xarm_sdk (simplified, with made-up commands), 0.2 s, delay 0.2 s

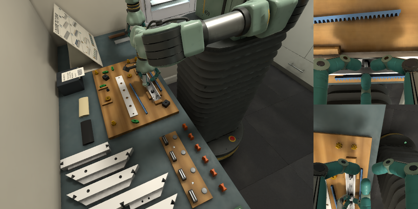R 352 -279 907, 0 0 -100, -91 42 0, 24, tips 0 -20 132, 18 10 132, -18 10 132. L 400 -46 804, 0 -2 -100, 49 -87 2, 20, tips 0 17 132, 15 -8 132, -17 -9 132. Base. Camera 550 561 1368, -18 -62 -77, -92 38 -8
right.set_servo_cartesian([352.4, -278.8, 906.6, -179.9, 0.1, -114.8])
right.set_gripper_position(144)
right.move_thumb(0.0, -19.8, 132.2)
right.move_index(17.5, 10.0, 132.4)
right.move_middle(-17.5, 9.9, 132.4)
left.set_servo_cartesian([399.5, -45.7, 803.6, 179.0, 0.3, 29.2])
left.set_gripper_position(118)
left.move_thumb(0.0, 17.5, 132.2)
left.move_index(15.2, -8.1, 132.4)
left.move_middle(-16.6, -9.0, 131.7)
base.move(0.0, 0.0, 0.0)

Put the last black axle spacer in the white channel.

right.set_servo_cartesian([413.9, -236.0, 909.7, -180.1, 0.2, -110.2])
right.set_gripper_position(145)
right.move_thumb(0.0, -20.0, 132.3)
right.move_index(16.7, 9.3, 132.4)
right.move_middle(-16.7, 9.2, 132.4)
left.set_servo_cartesian([392.7, -14.3, 864.3, 179.1, 0.3, 41.8])
left.set_gripper_position(126)
left.move_thumb(0.0, 18.0, 132.2)
left.move_index(16.3, -9.1, 132.4)
left.move_middle(-15.8, -9.1, 131.8)
base.move(0.1, 0.1, 0.0)
